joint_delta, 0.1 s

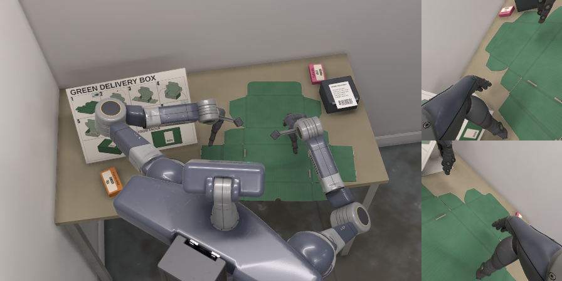R joints 5 58 -56 72 42 -71 8, 572 64 914, 0 -1 -100, 74 67 -1, 96, tips 15 -12 123, 21 106 124, 4 106 125, -13 107 122, -28 104 102. L joints 67 94 -103 109 63 -68 63, 456 304 917, -21 4 -98, -95 -25 19, 96, tips 15 12 123, 21 -106 124, 4 -106 125, -13 -107 122, -28 -104 102. Torso joints 567. Base. Camera -422 -305 2539, 44 31 -84, 52 -85 -5

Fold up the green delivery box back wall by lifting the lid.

R544584383450630540475500 L500500499500499500500500 B500500500
